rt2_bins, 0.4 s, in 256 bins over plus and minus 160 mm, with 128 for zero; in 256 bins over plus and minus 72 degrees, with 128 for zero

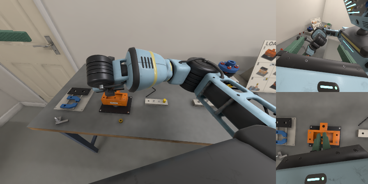R 529 24 122, 53 -3 -85, -7 -100 -1, 7. L 439 198 375, -11 -99 -7, -99 11 -1, 110. Base. Head -14 47. Camera 193 -19 446, 66 -16 -73, -24 -97 0

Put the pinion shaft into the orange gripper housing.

0 128 128 125 128 128 128 254 128 128 128 128 128 128 0 128 128 128 128 128
